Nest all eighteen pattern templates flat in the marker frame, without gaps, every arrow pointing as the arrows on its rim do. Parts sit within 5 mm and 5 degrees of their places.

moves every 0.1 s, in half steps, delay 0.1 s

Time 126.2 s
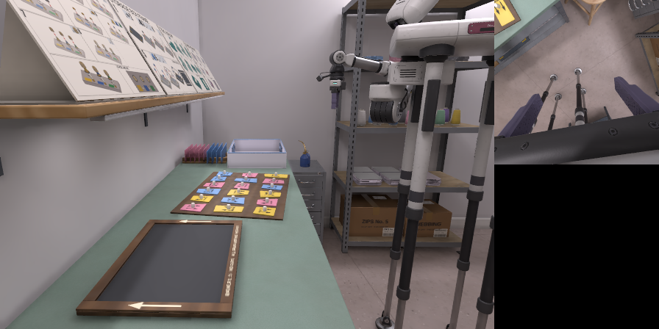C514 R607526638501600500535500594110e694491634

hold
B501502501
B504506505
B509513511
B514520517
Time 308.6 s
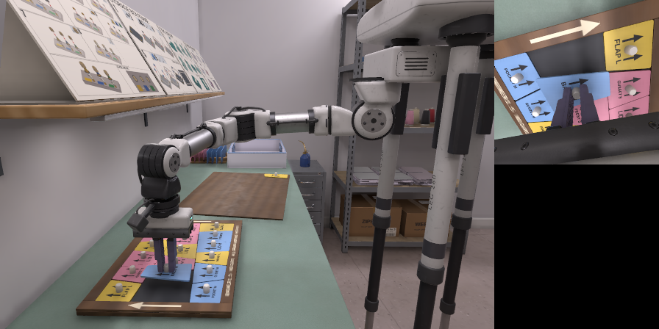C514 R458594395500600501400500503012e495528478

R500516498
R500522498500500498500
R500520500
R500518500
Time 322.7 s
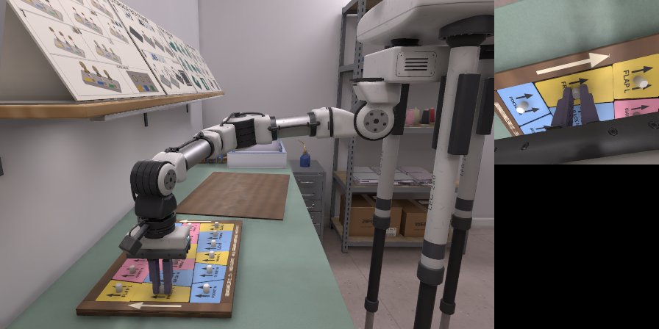C514 R458599385500600500400500503012e494531468

hold
hold
R500502500500500500514
hold
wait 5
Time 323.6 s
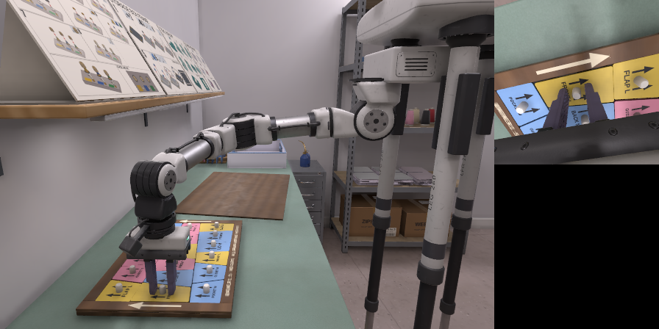C514 R458600385500600500400500503026e494531468

hold
R500492500
R500482500
R502474500
R508470503
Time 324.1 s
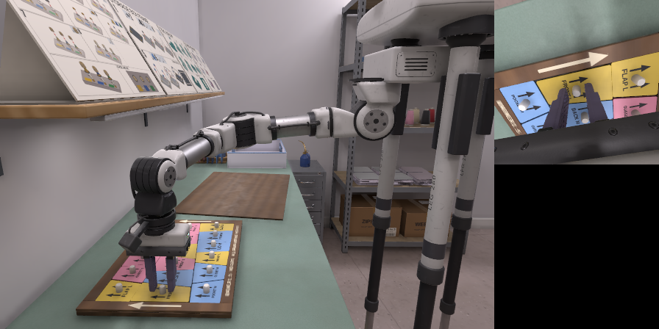C514 R458597385500600500400500503026e494530468

R525468511e500480520
R544468519500500500540e502478536
R565468528500500500540e504476551
R581468534500500500540
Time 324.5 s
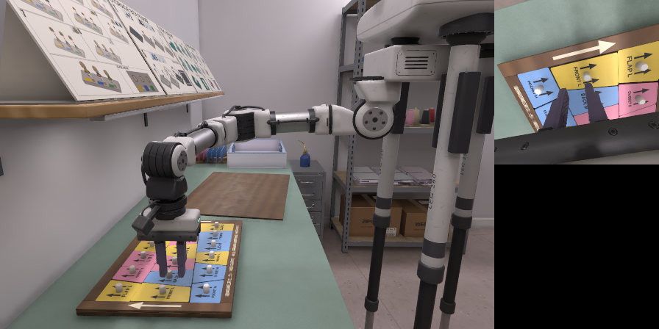C514 R465591388499600500400499503026e494527472

R596466542500500498540
R607462547500500498540e512480564
R613460552500500498530e514478564
R615460550
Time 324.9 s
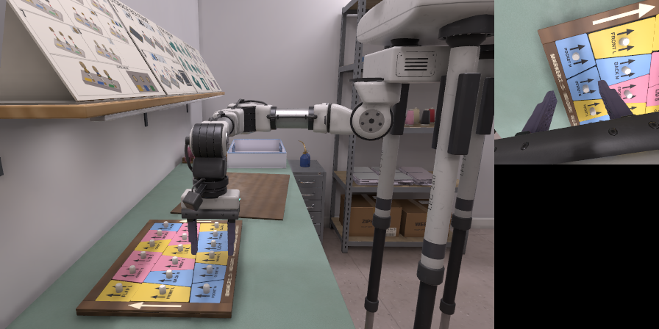C514 R486583397499600500400499503066e496523486

R613464550e518480551
R607468547
R592470541
R578474536
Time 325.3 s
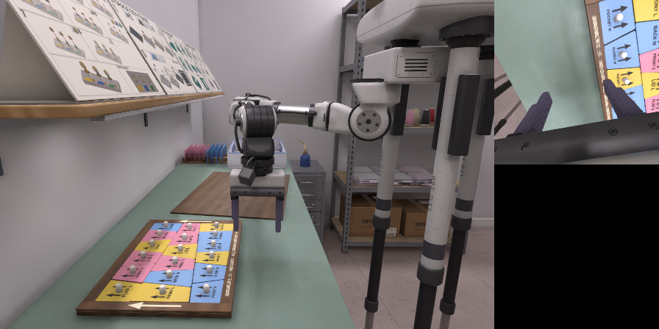C514 R510575409499600500400499503080e501518499

R557482525
R536488516
R517494508
R508498503
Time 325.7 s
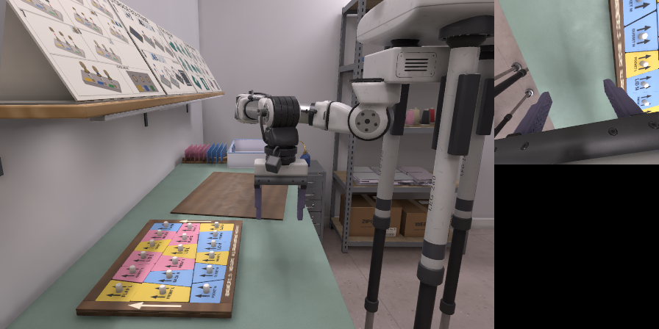C514 R519572413500600500400500503080e502517502

R504498500
hold
hold
hold
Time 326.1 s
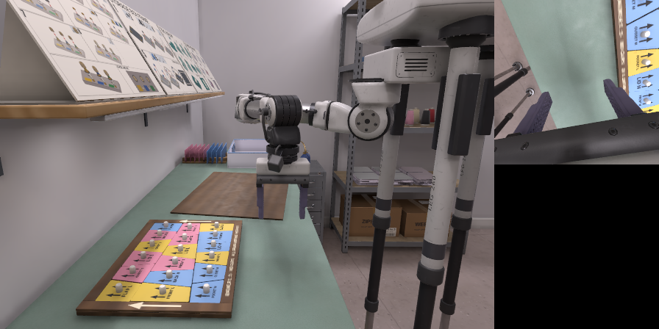C514 R520572413500600500400500503080e502517502

hold
hold
hold
hold
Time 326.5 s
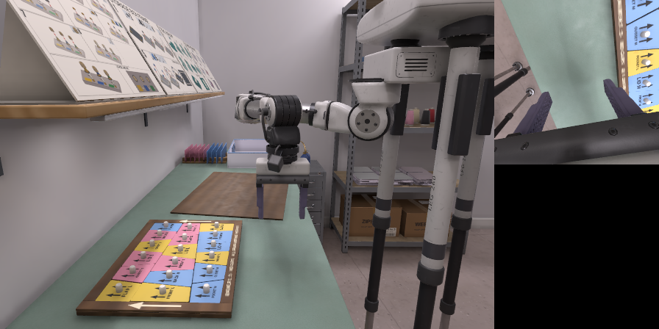C514 R519572413500600500400500503080e502517502

hold
hold
hold
hold
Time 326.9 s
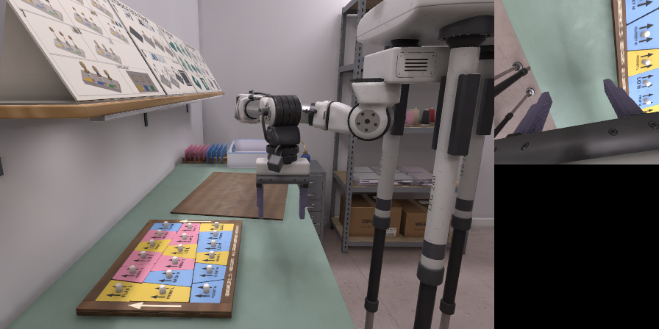C514 R519572413500600500400500503080e502517502

done
